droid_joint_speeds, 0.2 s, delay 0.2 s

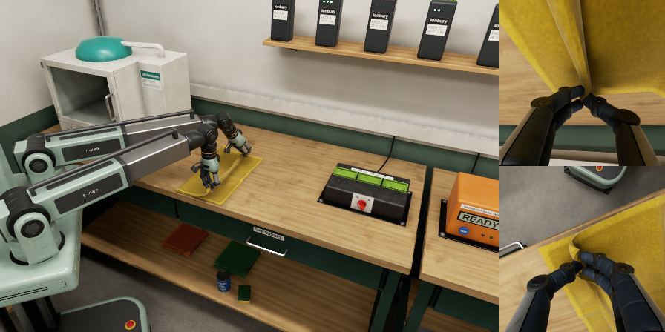R joints -21 94 206 2 -92 -94, 634 68 950, 1 4 -100, -44 90 3, 0, tips 0 -7 146, 12 5 147, -12 7 147. L joints 4 90 267 -15 -61 -59, 849 284 950, 47 26 -85, -51 86 -2, 0, tips 0 10 146, 12 -4 146, -12 -4 147. Torso joints 646. Camera 383 -1127 1821, 28 80 -54, 95 -33 0

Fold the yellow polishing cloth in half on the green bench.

[0.01, -0.01, 0.004, 0.00, 0.01, -0.01, 1.00, 0.000, 0.000, 0.000, 0.000, 0.000, 0.000, 0.000, 0.000, 0.000, 0.00, -0.01, 0.003, 0.00, 0.00, 0.01, 1.00, 0.000, 0.000, 0.000, 0.000, 0.000, 0.000, 0.000, 0.000, 0.000, 0.000]
